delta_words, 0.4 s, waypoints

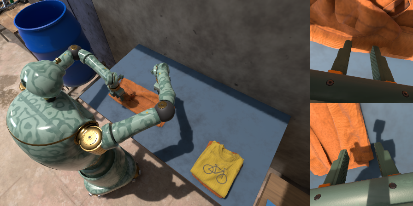R -19 915 638, 0 100 0, 60 1 80, 44. L -315 969 646, 0 100 0, 80 0 -60, 32. Base. Camera 1020, -7 85 52, 100 8 0

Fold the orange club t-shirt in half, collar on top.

R right 0 L right 77 down 7 away 103 tipnear 1 tipleft 1 B500500500
